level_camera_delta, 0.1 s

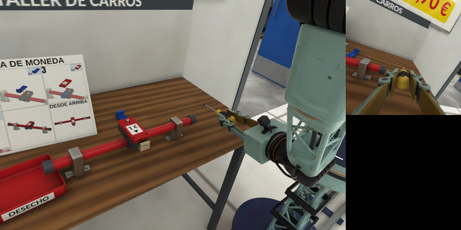R 260 466 726, -38 24 90, 87 -25 43, 32. Base. Camera 1420, 7 55 83, 99 -12 0

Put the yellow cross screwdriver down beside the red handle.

R511515518505493506468 B500500500
